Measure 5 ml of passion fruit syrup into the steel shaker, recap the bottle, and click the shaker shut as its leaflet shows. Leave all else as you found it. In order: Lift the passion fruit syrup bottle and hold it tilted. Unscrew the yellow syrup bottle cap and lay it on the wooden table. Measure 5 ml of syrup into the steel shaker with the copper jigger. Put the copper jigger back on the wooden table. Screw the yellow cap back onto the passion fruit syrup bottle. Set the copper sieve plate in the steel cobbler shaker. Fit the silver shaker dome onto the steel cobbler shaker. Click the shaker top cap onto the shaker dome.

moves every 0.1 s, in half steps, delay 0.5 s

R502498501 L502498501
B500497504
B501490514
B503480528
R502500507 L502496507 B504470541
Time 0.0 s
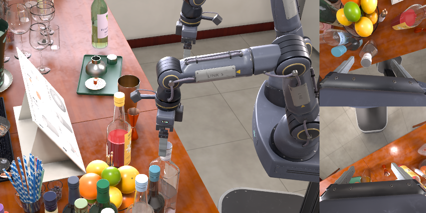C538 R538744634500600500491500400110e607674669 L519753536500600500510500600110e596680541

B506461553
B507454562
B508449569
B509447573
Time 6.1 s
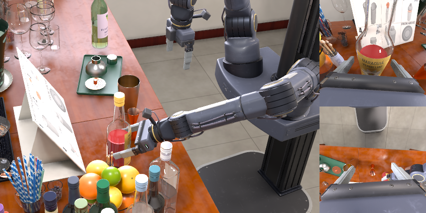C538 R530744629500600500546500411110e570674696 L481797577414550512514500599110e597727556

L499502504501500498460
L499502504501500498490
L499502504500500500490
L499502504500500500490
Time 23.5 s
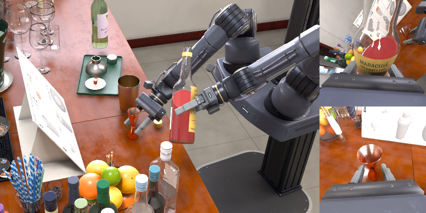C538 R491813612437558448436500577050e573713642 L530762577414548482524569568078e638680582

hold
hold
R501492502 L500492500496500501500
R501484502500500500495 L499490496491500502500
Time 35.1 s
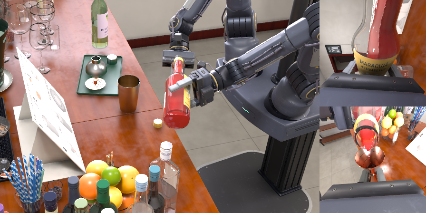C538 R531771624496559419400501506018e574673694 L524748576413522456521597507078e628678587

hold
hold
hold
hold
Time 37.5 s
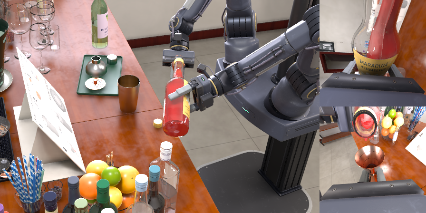C538 R531771625496559419400501506018e574673695 L524752572413530461523595520078e629678585

R460528533495536474500 L527494493520512480500
R468522529495530478500 L522492495516510486500
R471520523497526481500 L522494494516508486500
R471520523494526476500 L527496493519508482500
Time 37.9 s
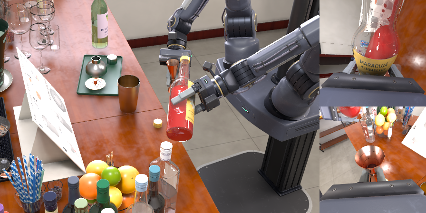C538 R524776632488557419405517526018e570675694 L530751566417550475541585533078e641676590

R469524525492528469500 L532496490522510479500
R474524522487522462500 L532496490523512477500
R484520514481512454500e442532493 L532494488523512477500
R491514510478504451500e435540495 L527494491518510480500
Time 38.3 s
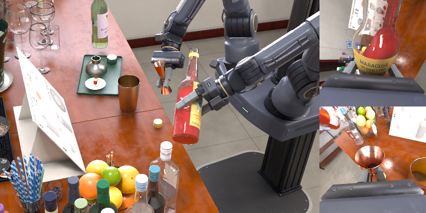C538 R516781638480558421417533545018e565677692 L535751565423563490555573541078e643674595

R492510508475500452500e434544499 L518494494512506487500
R494502509475500452500 L510494501
R494494507475500452500 L503494503502502499500
R497482503475500452500 L503492503
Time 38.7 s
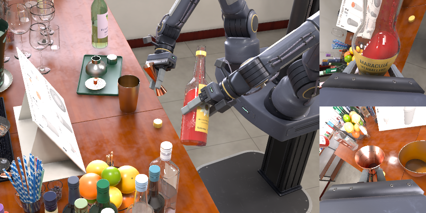C538 R512786641485555418436558551018e555682690 L540751562434575507568556546078e641674594

R499476502475500452500 L502492501499500502500
R501470502475500452500
R499468504473500452500
R495468505474500450500
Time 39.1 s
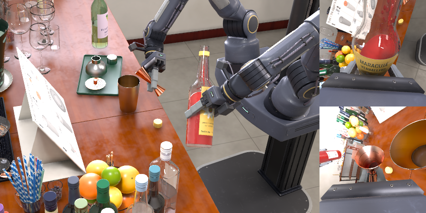C538 R510787642503542409463585538018e542691692 L543751562439578513573549547078e639674593

R490470508474500450500
R487470509475500452500e468538510
R485474510477500455500
R485478509481500464500
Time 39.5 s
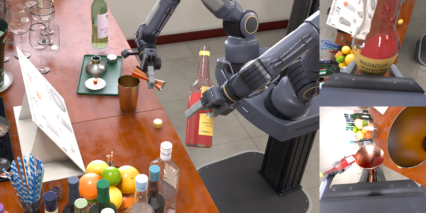C538 R509780643515519403501598519018e534697695 L543751561439578513573549547078e639674593

R490486508486500476500
R497492505493500488500e490512516
Re494504513
hold
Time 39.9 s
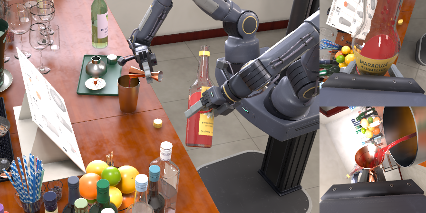C538 R506775644518496402536593502018e528704698 L543751561439578513573549547078e639674593

R502498501500500500500
hold
hold
hold
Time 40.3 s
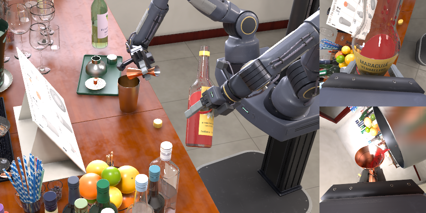C538 R505773645517489402543590498018e525707701 L543751562439578513573549547078e639674593

hold
R506502500504500509500
R511506497511500521500
R518514494519500538500
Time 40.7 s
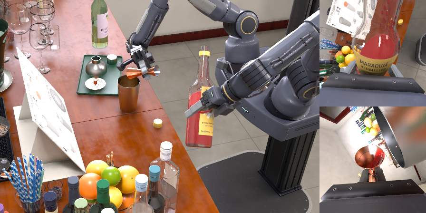C538 R505773645517490402543590498018e525707701 L543751562439578513573549547078e639674593

R523520492526500550500
R521524491531500562500
R516526494533500564500
R511522497534500567500
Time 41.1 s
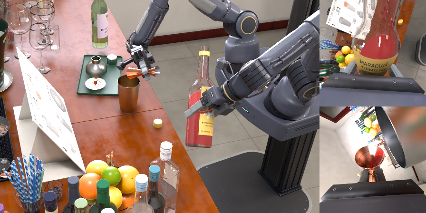C538 R506774644518494402536593501018e527705701 L543751562439578513573549547078e639674593

R506512500533500564500e562448485
R501500504532500566500e569446491
R495494503533500564500
R485496494534502561500 L503492503
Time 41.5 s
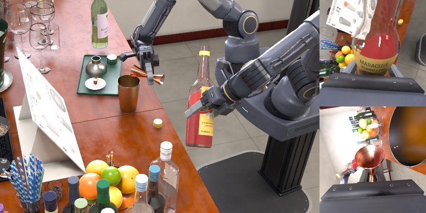C538 R509779642514522404495597522018e535696698 L543751562439578513573549547078e639674593

R477504479532506558500
R464518455529512553500
R456534432529516547500e529516406
R453548421528518543500e536538365
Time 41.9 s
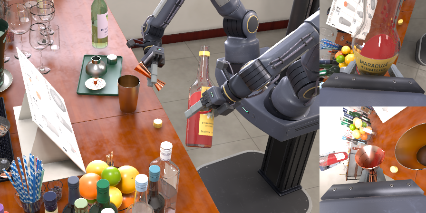C538 R509781642497548412451576543018e550684696 L543751561439578513573549547078e639674593

R455554420527520540500e551562340 L504492501500500500500
R458564423525520540500
R464570433520516534500
R472576451514512526500
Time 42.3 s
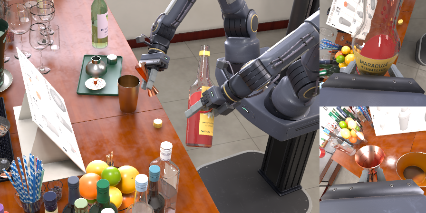C538 R502785633469560426431540561018e558682686 L543751562439578513573549547078e639674593

R483572471508508517500
R491558487
R497540495499502502536
R499526502 L501492502
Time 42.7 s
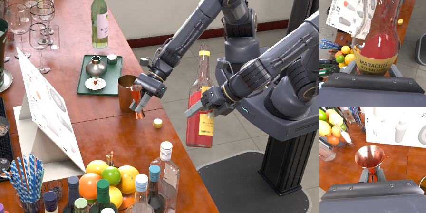C538 R493799616444560443433508574018e571699653 L543751561439578514573548548078e639674593

R501512502
hold
hold
hold
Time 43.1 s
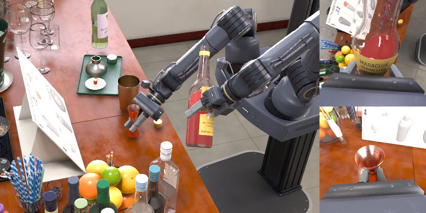C538 R490811612437558448436500577018e575715640 L543751562439578514573548548078e639674593

hold
hold
hold
hold
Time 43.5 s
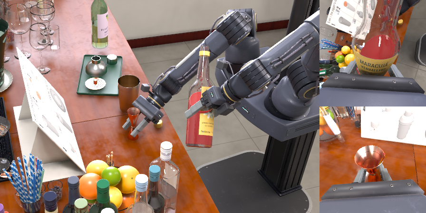C538 R490813612437558448436500577053e575717639 L543751561439578514573548548078e639674593

hold
hold
hold
R509492506
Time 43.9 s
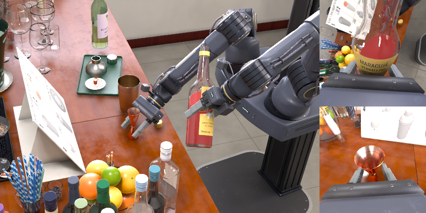C538 R490813612437558448436500577054e575717639 L543751561439578514573548548078e639674593

R517486513
R527474524 L503492503
R536468534499502496500
R544466538500508484500
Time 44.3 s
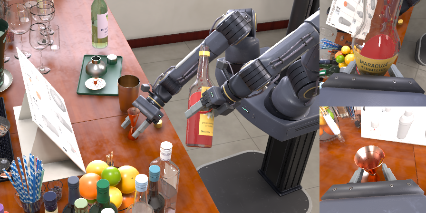C538 R490813612437558448436500577054e575717639 L543751561439578514573548548078e639674593

R544474538502516469500
R540488535505526456500
R537498533509534444500
R535502532510542440500
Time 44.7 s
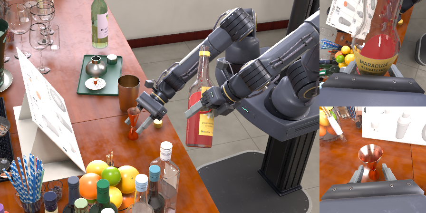C538 R497808617438560449437502578054e579711641 L543751561439578514573548548078e639674593

R535498532512546439500
R537500531517548443500e416488591
R535500530521550444500e441508551
R537508526522546450500
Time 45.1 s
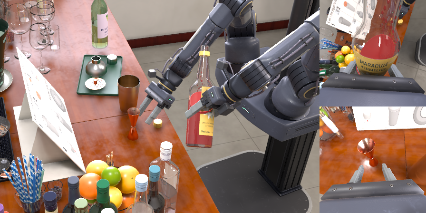C538 R505806623451578461454515587054e571693659 L543751561439578514573549548078e639674593

R533512525520542458500
R524512519516530471500
R513508512511518482500
R507502506504508493500
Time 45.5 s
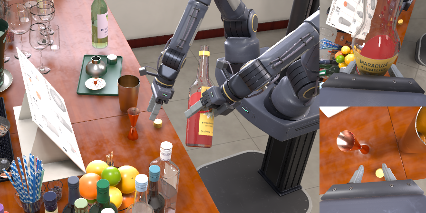C538 R512807630477596484494515599054e555688678 L543751562439578514573548547078e639674593

hold
R501498502500500500500
hold
hold
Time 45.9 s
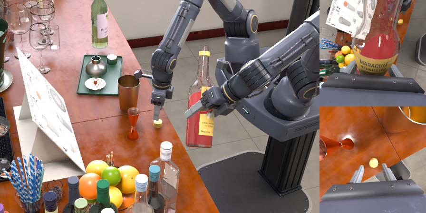C538 R517809633498600499520501598054e550692677 L543751561439578514573548548078e639674593

R501508502
R503520503
R504532501501500498500
R504538501
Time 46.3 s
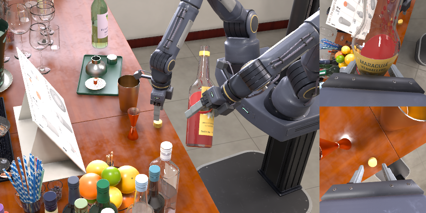C538 R517809634499600500521500598054e549692677 L543751561439578514573548548078e639674593

R501536502
R501532502500500500460
R501522502500500500460
R501514502498500501460
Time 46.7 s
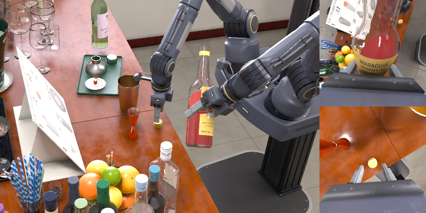C538 R517813634500600500521500598054e548695675 L543751561439578514573548548078e639674593

hold
R501502502500500500460
R499498502500500500467
hold
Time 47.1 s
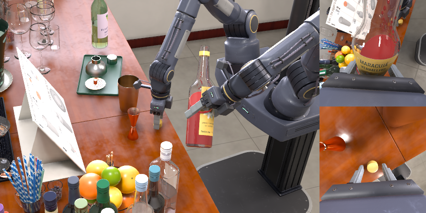C538 R518820633500600501521499598054e545699672 L543751561439578514573548548078e639674593

hold
hold
hold
hold
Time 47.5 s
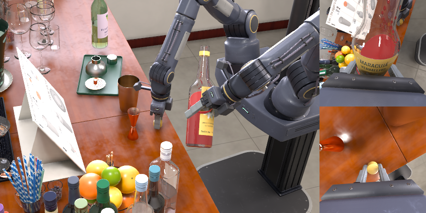C538 R518821633500600500521500598031e545699672 L543751561439578514573549548078e639674593

R501490502
R501478502
R501454502496498501500 L498494506
R504432501492494500500 L493498511
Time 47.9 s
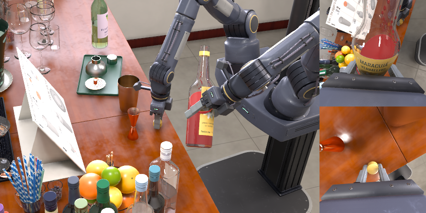C538 R518821633500600500521500598031e545699672 L543751561439578514573548548078e639674593

R504406501485488500500e521448559 L482504522
R504390499481482503500 L471508530
R504380499476480504500 L461514539
R504378499476480504500 L456518542
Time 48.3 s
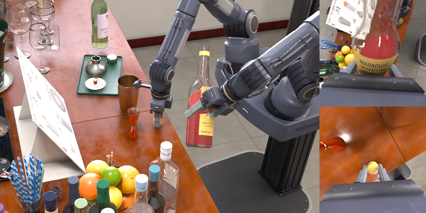C538 R518814633500600498520502598031e546696675 L542751562439578514573548548078e639674593

R504374499474478505500 L452520547
R504374499473478507500 L450520547
R504374499473480507500 L453520545
R505370497473478507500 L453520545
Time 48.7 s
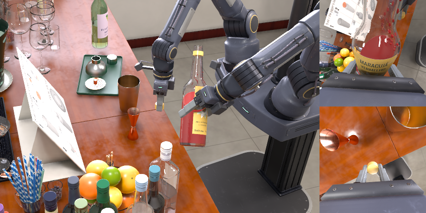C538 R518791633498598483507517598031e552684691 L535755568439578514573548548078e634675593

R507374498473480509500 L459516539
R507376498473480509500 L465512532e458506512
R504372499474480512500 L477506523
R505372497474480514500 L488502515
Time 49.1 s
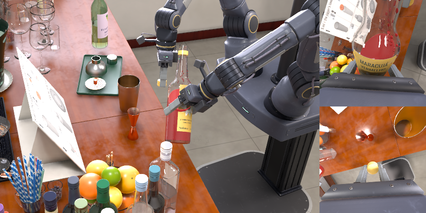C538 R519767632497594466492534594031e560677711 L525761577440579514574548548078e624676593

R507380496474482512500
R508394494476484512500 L501492502
R507428487483488510500
R507464483488492507500
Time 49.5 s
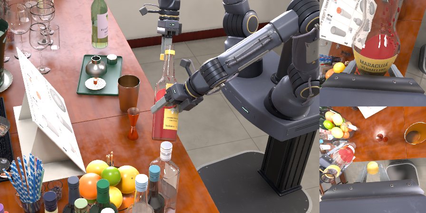C538 R520740632497585448475550583031e567674725 L516766584440578514574548547078e616677595

R506494479
R506514479
R507518483498500499500
R504512491
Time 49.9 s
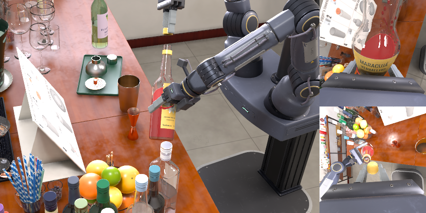C538 R521718630497575434461560570031e572673730 L516766585439578514573549547078e615678595

R503504497
hold
hold
hold
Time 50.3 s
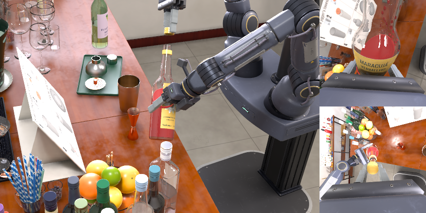C538 R522719625498573432459562567031e571673729 L516766584439578514573548547078e615678595

hold
hold
hold
R501502498
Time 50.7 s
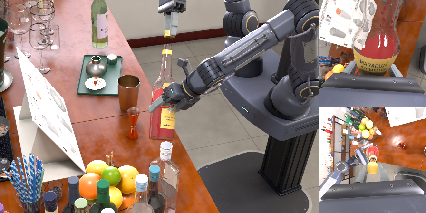C538 R522720625498573431459562567031e570673728 L516766585439578514573548547078e615678595

R499506496
R497510489499500502500
R495514486
R498514485
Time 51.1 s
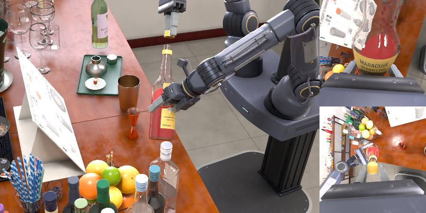C538 R522720625498573431459562567031e570673728 L516766585439578514573548547078e615678595

R499512487
R503512488e498500485
R503512490
R503510490
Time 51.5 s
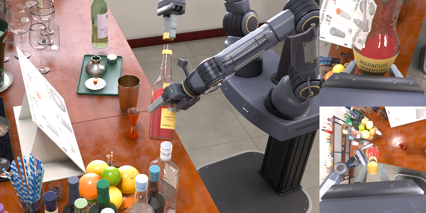C538 R521722622497573431459562567031e568674727 L516766585439578514573548547078e615678595

R500510492
R502508492
R503504495
R502500499
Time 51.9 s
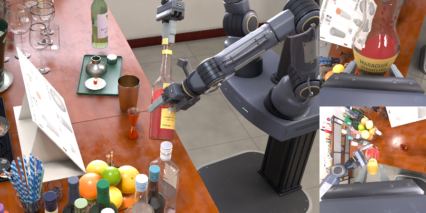C538 R520726619497573431459562567031e567674724 L516766585439578514573548548078e615678595

hold
hold
R502500501498520483500 L502492501499496504500
R502500501498542462500 L502490501500492508500
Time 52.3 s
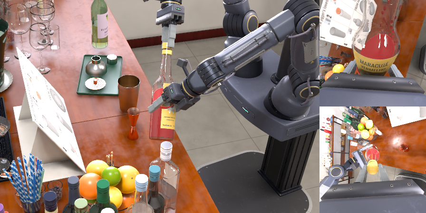C538 R520727618497572431459562567031e566674723 L516766584439578514573548548078e615678595

R502500501498560444500 L504490501499488512500
R502500501498572431500 L504490501501486513500
R502500501497578427500 L502490501500486515500
R502500499497580425500 L501490498500486515500
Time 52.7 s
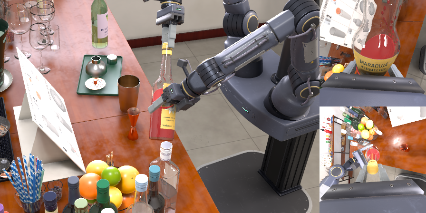C538 R520727618497572431466564569031e567674723 L516766584439578513573549548078e615678595

R502500501497580425500 L502490501500486515500
R500500500498582423500 L502490501500484515500
R502500501498580423500 L502490501500486515500
R502500501498580423500 L502492499500486515500
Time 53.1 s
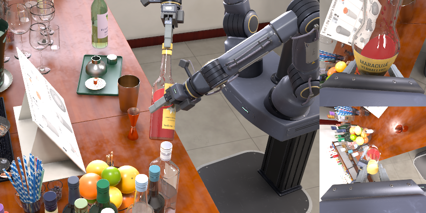C538 R520727617497572431543563564031e568673721 L515766584430571506561556556078e618677593

R502502501498580423500 L504492499500486515500
R502500501497578425500 L504492501501486513500
R501500502498580423500 L502490501500486515500
R503500503498580423500 L502490501500484515500
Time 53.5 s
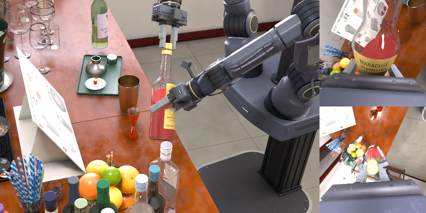C538 R520727617497572431596522519031e569673720 L515765584422563498549562562078e621679588

R504502501496582422500e512496485 L502492501500484515500
R504502501497580425500 L502492501500486515500
R504502501497578425500 L502492501500486515500
R502500501495580424500 L502490501501484513500e487514486
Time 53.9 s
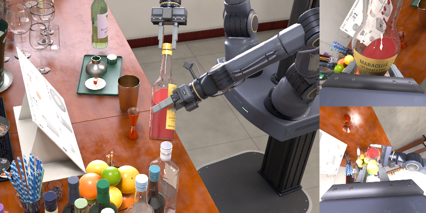C538 R520727617497572431586466461031e571672718 L515765583417555489535566567078e623682581

R501500502495580424500 L501490502501486513500e485516486
R504502501496580422500 L502492501500484515500e480514491
R504502501495580424500 L502492501500484515500
R504500501495580424500 L502492501501486513500
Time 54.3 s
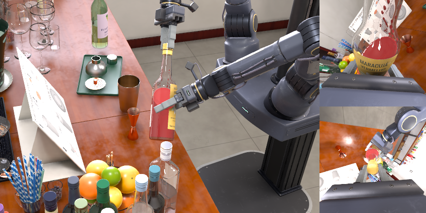C538 R520727617497572431522433429031e573671716 L515765583413546481520568570078e622685577

R502500501496580422500 L502490501501484513500
R502500501497578425500 L502492501501484513500
R504500501497570435500 L501492502501486513500
R504500501497556450500 L504492501499490510500
